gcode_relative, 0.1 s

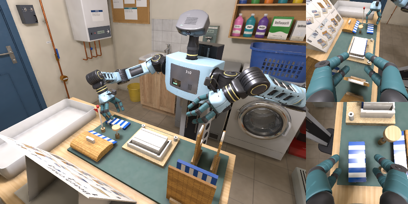R 480 -186 84, -14 45 -88, 96 30 0, 78, tips 19 -47 131, 19 47 131, -19 47 131, -19 -47 131. L 402 249 253, 35 -65 -67, -88 -47 0, 35, tips 18 26 131, 19 -26 131, -19 -26 131, -19 26 131. Base. Camera 871 502 600, -61 -61 -50, -70 71 0

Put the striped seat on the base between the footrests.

T1 G91 G1 X0.0 Y0.0 Z0.0 A0.0 B0.0 C0.0 S78.0
T2 G91 G1 X-0.3 Y-0.1 Z0.1 A0.0 B0.0 C0.0 S35.7
